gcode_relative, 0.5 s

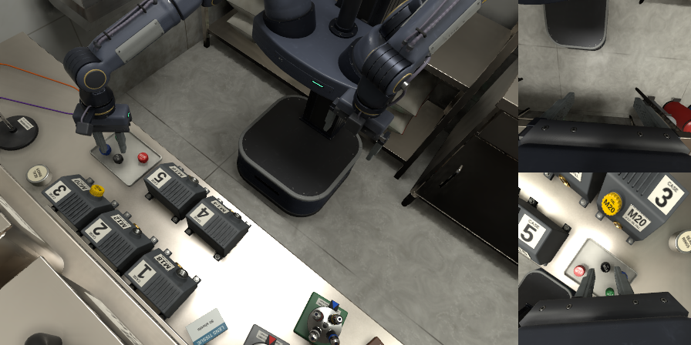R 710 -185 75, 13 11 -98, 68 -74 1, 35. L 355 250 164, 0 0 -100, 0 100 0, 110. Camera 893 351 840, -42 -26 -87, -64 77 8

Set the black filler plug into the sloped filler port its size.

T1 G91 G1 X-1.5 Y-3.0 Z-9.4 A-0.2 B0.7 C1.5 S34.9
T2 G91 G1 X-32.4 Y64.6 Z-0.2
